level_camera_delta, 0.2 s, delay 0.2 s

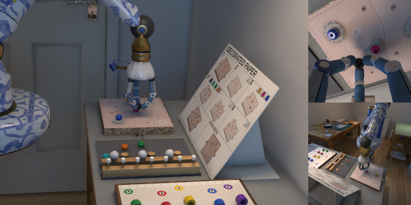R -19 620 1530, -1 100 -1, 70 1 71, 15, tips 0 -16 146, 13 7 146, -14 8 147. Base. Camera 1474, 2 37 93, 100 -5 0

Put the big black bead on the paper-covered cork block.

R518501575501500500485t500506498i493496497m508495496 B500500500
